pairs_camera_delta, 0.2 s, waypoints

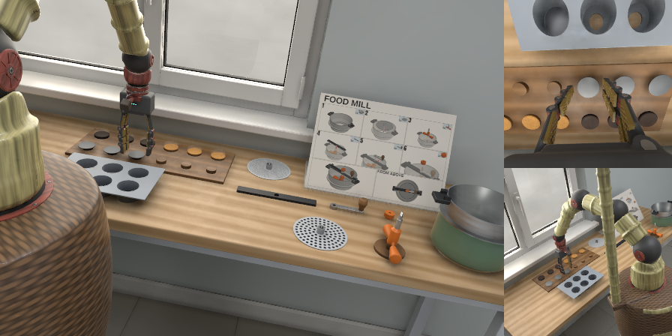R -357 -64 1355, -13 88 46, -98 -18 5, 63. Base. Camera 668, 13 -88 -47

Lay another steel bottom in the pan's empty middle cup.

position x=-1 y=+9 z=+5 rotation rx=+0.2 ry=+0.3 rz=+0.1 | base forward=+0 left=+0 turn_left=+0.0
